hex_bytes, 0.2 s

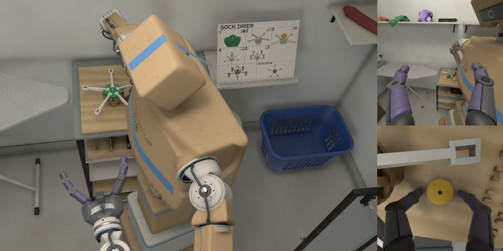R -94 1538 1192, -7 98 20, 94 0 33, 71, tips 0 -44 146, 0 44 147. L -146 896 478, -31 7 95, 95 -6 31, 126, tips 0 75 146, 0 -74 147. Base. Camera 1567, 8 82 57, 100 -9 0

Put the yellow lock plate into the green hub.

7FB8088138008008006E78008008008008008007FF8017FB800800800000800800800800800800800800800
